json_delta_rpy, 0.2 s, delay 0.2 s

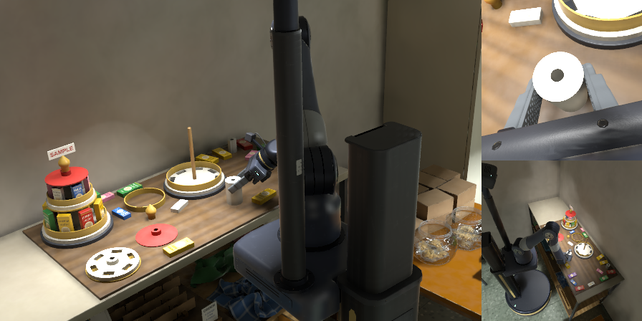R 475 -54 68, 54 55 -64, 71 -70 0, 48. Base. Camera -880 810 890, 76 -50 -42, -57 -82 -6

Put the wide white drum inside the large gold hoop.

{"arm": {"position": {"x": 6.0, "y": 0.2, "z": 28.5}, "rotation": {"roll": -0.7, "pitch": 0.4, "yaw": 3.5}, "grip": 0.41}}
